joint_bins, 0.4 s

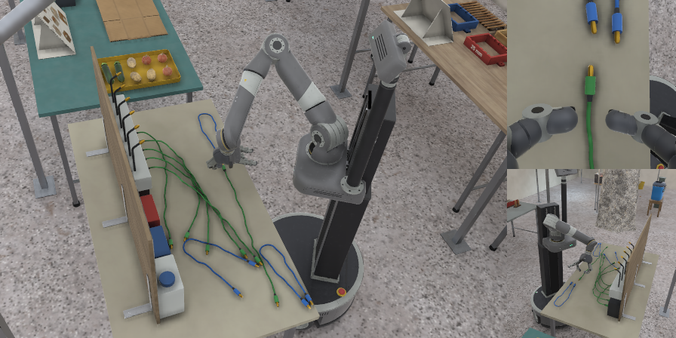R joints 41 55 71 131 126 -89 79, 456 24 863, 7 -37 -93, -88 -46 12, 27, tips 0 -26 158, 30 123 159, 0 24 160, -30 122 159. Torso joints 741. Base. Camera 231 1498 2454, 5 -68 -73, -98 -17 9

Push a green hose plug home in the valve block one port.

130 137 120 128 114 130 128 44 128 128 128 128 128 128 128 128 128 128 128 128 127 128 128 128
